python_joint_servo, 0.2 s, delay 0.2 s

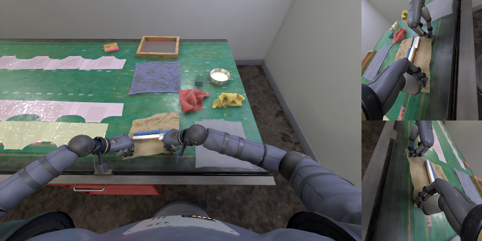R joints 37 25 -73 105 36 -56 11, 408 43 866, 0 0 -100, 47 88 0, 0, tips 16 39 123, 24 52 125, 5 39 121, -10 43 56, -22 41 51. L joints -2 58 -28 117 59 -46 -19, 384 234 866, 0 0 -100, -62 78 0, 0, tips 16 -41 122, 24 -48 125, 5 -42 123, -10 -42 57, -22 -42 51. Torso joints 803. Base. Head 0 55. Camera 122 0 1504, 57 0 -82, 0 -100 0
right.servo_j([0.646, 0.432, -1.273, 1.827, 0.625, -0.981, 0.196])
right.gripper.move(0.000)
right.move_thumb(0.016, 0.039, 0.123)
right.move_index(0.024, 0.052, 0.125)
right.move_middle(0.005, 0.039, 0.121)
right.move_ring(-0.010, 0.043, 0.056)
right.move_little(-0.022, 0.041, 0.051)
left.servo_j([-0.034, 1.015, -0.497, 2.036, 1.032, -0.797, -0.331])
left.gripper.move(0.000)
left.move_thumb(0.016, -0.041, 0.122)
left.move_index(0.024, -0.048, 0.125)
left.move_middle(0.005, -0.042, 0.123)
left.move_ring(-0.010, -0.042, 0.057)
left.move_little(-0.022, -0.042, 0.051)
torso.move(0.803)
base.move(0.000, 0.000, 0.000)
head.move(0.001, 0.960)

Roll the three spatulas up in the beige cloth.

right.servo_j([0.655, 0.435, -1.267, 1.836, 0.635, -0.992, 0.196])
right.move_thumb(0.017, 0.056, 0.116)
right.move_index(0.021, 0.042, 0.121)
right.move_middle(0.005, 0.037, 0.120)
right.move_ring(-0.010, 0.044, 0.055)
left.servo_j([-0.027, 1.023, -0.491, 2.047, 1.039, -0.807, -0.324])
left.move_thumb(0.017, -0.054, 0.117)
left.move_index(0.021, -0.040, 0.121)
left.move_middle(0.005, -0.037, 0.119)
left.move_ring(-0.011, -0.042, 0.056)
left.move_little(-0.021, -0.041, 0.052)
